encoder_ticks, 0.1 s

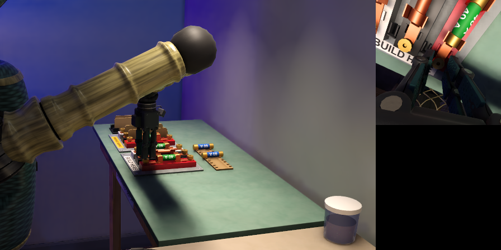R joints 117 8 68 105 -67 -68 80, 598 185 70, 0 0 -100, 12 -99 0, 26. Torso joints 563. Base. Camera -19 -1398 621, 42 87 -26, 90 -43 3
3374,2140,2822,3241,1284,1278,2962,26,563,0,0,2048

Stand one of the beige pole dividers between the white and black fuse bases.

3381,2145,2836,3237,1294,1261,2956,26,564,0,0,2048
